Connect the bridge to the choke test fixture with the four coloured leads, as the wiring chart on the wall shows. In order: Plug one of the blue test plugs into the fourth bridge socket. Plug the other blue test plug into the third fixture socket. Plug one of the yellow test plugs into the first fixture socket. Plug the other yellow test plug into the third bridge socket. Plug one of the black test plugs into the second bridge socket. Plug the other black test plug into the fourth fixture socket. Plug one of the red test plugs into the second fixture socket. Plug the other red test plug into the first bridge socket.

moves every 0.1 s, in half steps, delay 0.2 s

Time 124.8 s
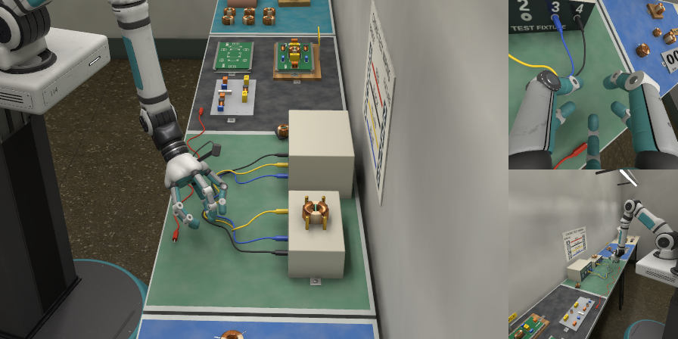C534 R472737561540567438409524467056t500464647i534489646m522529646r479529646l465489646e422597611

R453512538506558501500
R452518540506560501500
R462528530506546501500
R480538517503528501500
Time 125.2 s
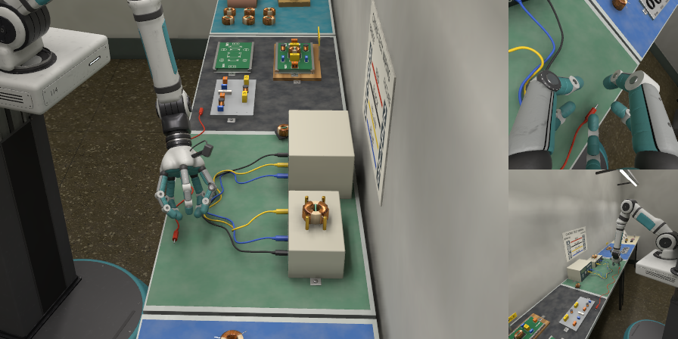C534 R461739569510570430403522508056t500464647i534489646m522529646r479529646l465489646e427597621

R492530505
R496512500500504500500
hold
hold
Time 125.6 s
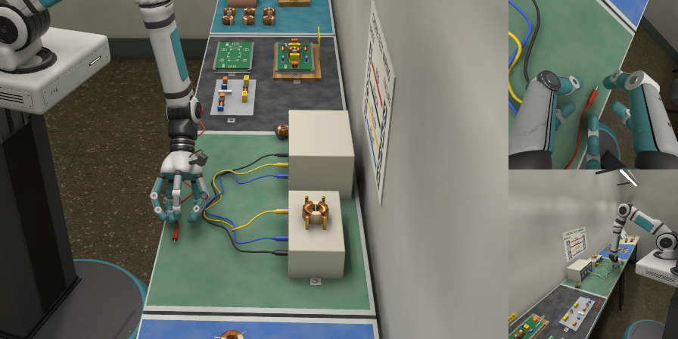C534 R457746573497572430406522526056t500464647i534489646m522529646r479529646l465489646e432603624

R495506496t500501499
R491514494t500505499i497501500m498497500r502497500l504501500
R489518493502500499500t500508500i494502500m496494500r504494500l507502500
R487516494t500510500i491503500m494492500r505492500l509503500
